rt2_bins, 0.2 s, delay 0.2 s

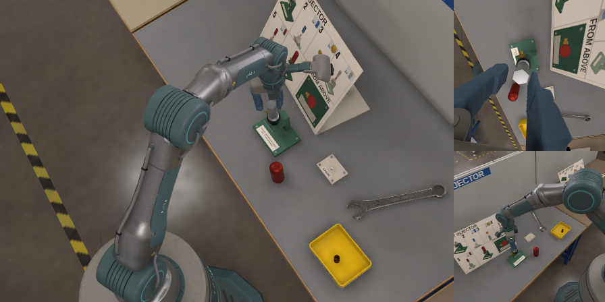R 517 385 205, 1 0 -100, 96 -27 1, 39. Base. Camera 347 -415 1680, -1 43 -90, 94 -31 -16

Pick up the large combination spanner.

0 144 110 124 127 125 208 143 128 128 128
